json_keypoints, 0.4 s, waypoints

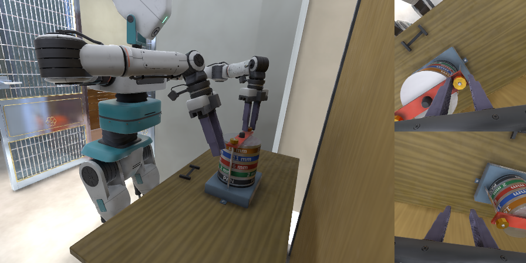R 518 -190 999, 40 4 -91, 1 100 5, 44. L 563 114 1000, 0 0 -100, 52 85 0, 38. Base. Camera 657 -742 1224, -34 89 -30, 92 38 7
{"right": {"points": [470.0, -194.4, 1108.7, 518.1, -221.6, 997.4, 518.8, -157.4, 1000.6]}, "left": {"points": [563.3, 114.0, 1119.8, 578.3, 138.3, 999.8, 548.3, 89.2, 999.9]}, "base": [0.0, 0.0, 0.000]}

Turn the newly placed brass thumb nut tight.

{"right": {"points": [470.6, -194.0, 1109.1, 518.7, -221.2, 997.9, 519.4, -157.1, 1001.0]}, "left": {"points": [563.9, 113.3, 1119.4, 559.6, 141.1, 999.2, 567.4, 84.0, 999.5]}, "base": [-0.2, -0.1, 0.000]}
